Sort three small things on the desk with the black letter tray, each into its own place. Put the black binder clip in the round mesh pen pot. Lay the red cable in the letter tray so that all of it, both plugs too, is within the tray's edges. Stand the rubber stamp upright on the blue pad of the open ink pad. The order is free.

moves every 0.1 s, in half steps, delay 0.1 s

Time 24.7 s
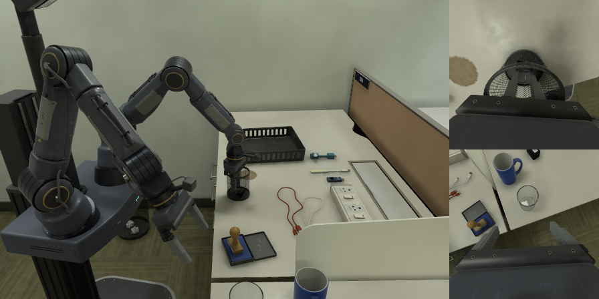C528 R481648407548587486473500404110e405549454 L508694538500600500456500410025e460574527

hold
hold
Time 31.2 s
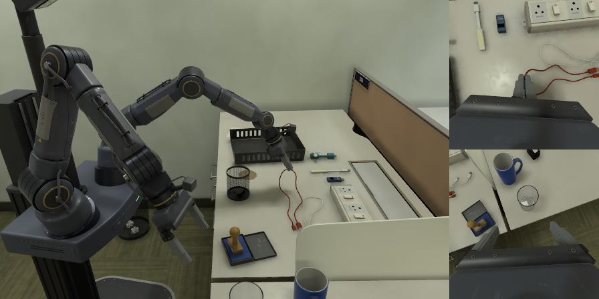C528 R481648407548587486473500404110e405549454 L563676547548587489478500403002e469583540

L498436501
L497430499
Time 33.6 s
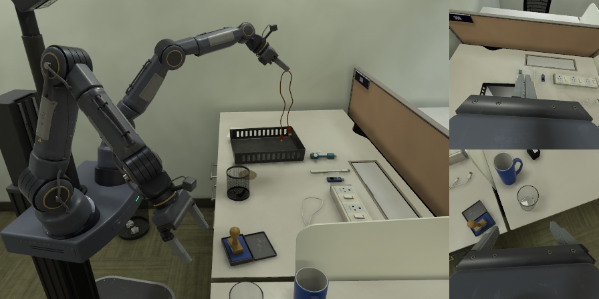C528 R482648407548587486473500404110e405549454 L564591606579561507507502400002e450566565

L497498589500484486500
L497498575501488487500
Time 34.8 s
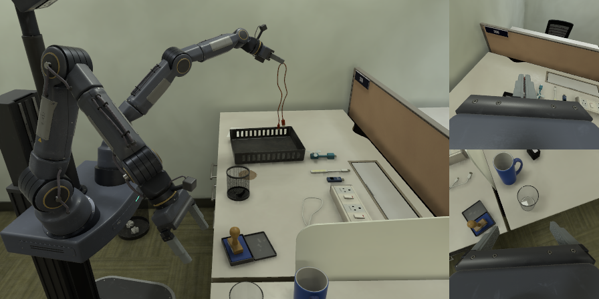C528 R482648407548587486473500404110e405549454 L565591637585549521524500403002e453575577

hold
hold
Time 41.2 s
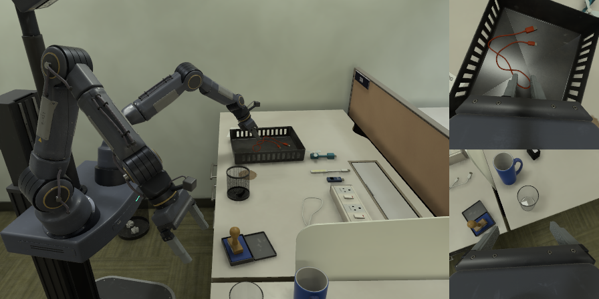C528 R482648407548587486473500404110e405549454 L537679634548587516531500405026e462586577

L484392456500500500540
L485396446500500500540
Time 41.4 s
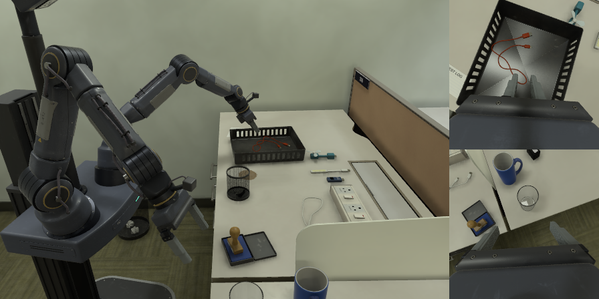C528 R481648407548587486473499404110e405549454 L535667630548586516531500405026e458578573

L488406439500500500540
L486418445500500500540
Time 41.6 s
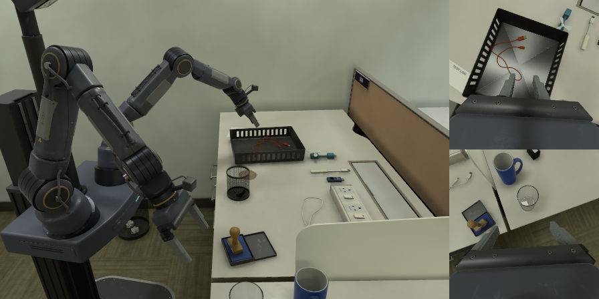C528 R482648407548587486473500404110e405549454 L534657623548586516532500405052e454570568

L489442457500500500540
L493464474500500500540
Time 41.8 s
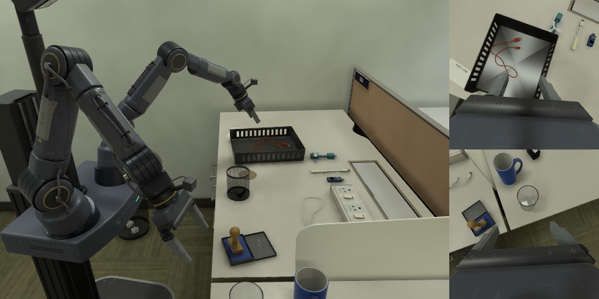C528 R481648407548587486473500404110e405549455 L533651619548586516531500405066e451566564

L497484488500500500540
L498494497500500500536
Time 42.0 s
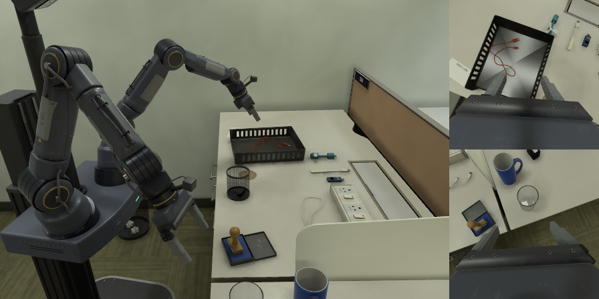C528 R482648407548587486473500404110e405549454 L533649617548586516532500405089e450565563

hold
hold
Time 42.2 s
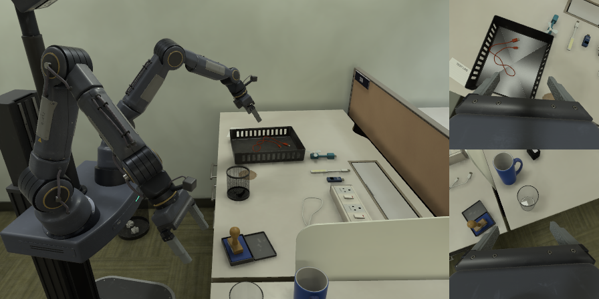C528 R482648407548587486473500404110e405549454 L533649617548586516532500405110e450565563

hold
hold
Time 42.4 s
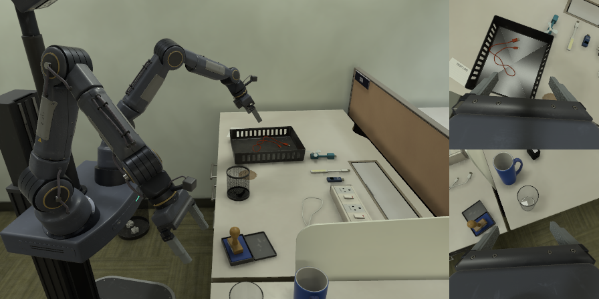C528 R482648407548587486473500404110e405549454 L533649617548586516532500405110e450565563

hold
hold
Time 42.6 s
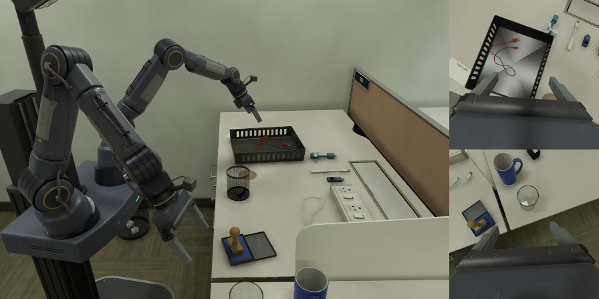C528 R482648407548587486473500404110e405549454 L533649617548586516532500405110e450565563

hold
hold
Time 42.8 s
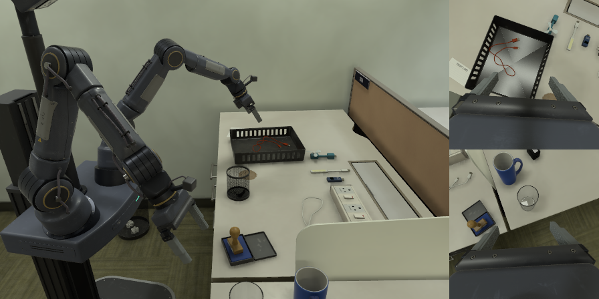C528 R482648407548587486473500404110e405549454 L533649617548586516532500405110e450565563

hold
hold
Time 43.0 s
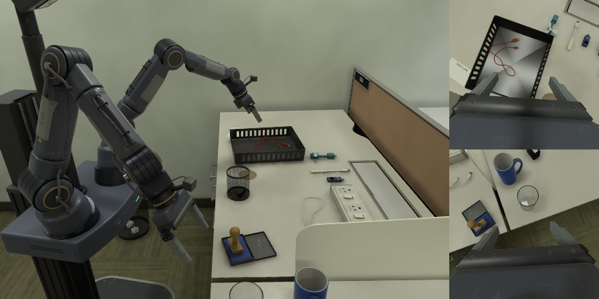C528 R482648407548587486473500404110e405549454 L533649617548586516532500405110e450565563

done
